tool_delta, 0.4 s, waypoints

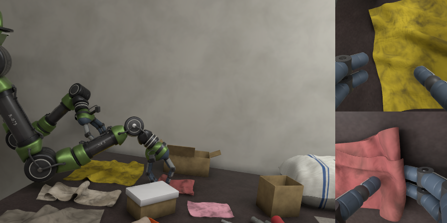R 14 418 1020, 25 97 -2, -96 25 10, 24, tips 0 -21 146, 12 20 147, -12 20 147. L -275 323 1214, 62 79 -2, -24 17 -96, 54, tips 0 36 146, 12 -35 147, -12 -35 147. Camera 444, 1 14 99, 100 -8 0

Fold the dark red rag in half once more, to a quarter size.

R500516483492501500517t500491500i500510500m500510500 L500500500500500500501t500500500i500499500m500499500
